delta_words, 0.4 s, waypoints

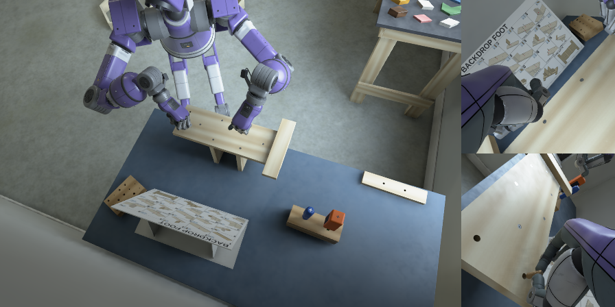R -274 998 565, -15 93 -32, 89 -1 -45, 0, tips 18 36 106, 19 54 108, 7 45 63, -10 43 56. L -29 942 521, 1 100 1, 64 -1 77, 0, tips 41 -82 87, 21 -43 64, 5 -40 64, -10 -37 59. Base. Camera 1194, -7 91 41, 100 8 0

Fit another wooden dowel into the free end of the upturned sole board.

R down 5 away 1 tipaway 0t501505498i501495497m500500500r500500500 Lt499498498i500502500m500499500r500500500 B500500500
